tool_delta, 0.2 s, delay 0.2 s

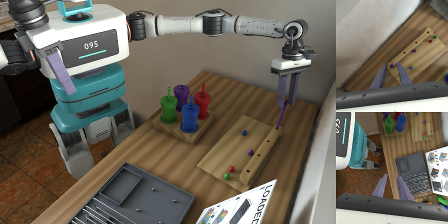R -257 350 553, 15 98 10, 59 0 -81, 36. L 439 550 757, 8 97 -23, -94 0 -33, 36. Base. Camera 1578, 0 62 79, 100 -1 0

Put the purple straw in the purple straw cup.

R500500500 L500500501500500500464 B500500500
